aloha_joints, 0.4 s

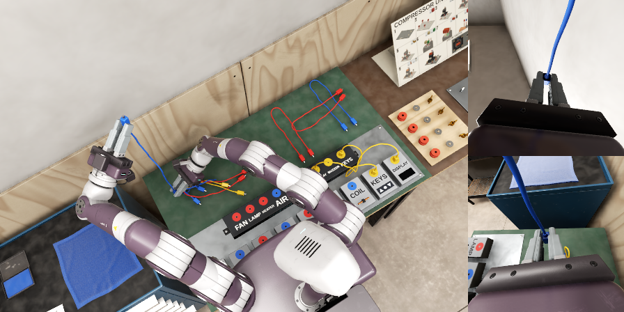R joints -24 52 26 57 -109 -55 -124, 494 200 171, -12 80 -59, 99 15 1, 15. L joints 30 12 5 94 -66 -98 72, 490 201 698, 45 -78 43, 87 50 -1, 15. Torso joints 800. Base. Camera -95 110 1554, 39 -11 -91, -50 -86 -12
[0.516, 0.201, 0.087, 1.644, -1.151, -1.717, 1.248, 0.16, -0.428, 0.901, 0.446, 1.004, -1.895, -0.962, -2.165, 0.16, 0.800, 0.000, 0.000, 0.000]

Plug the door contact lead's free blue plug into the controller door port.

[0.516, 0.200, 0.087, 1.644, -1.151, -1.717, 1.248, 0.00, -0.428, 0.900, 0.446, 1.004, -1.894, -0.962, -2.166, 0.00, 0.800, 0.000, 0.000, 0.000]
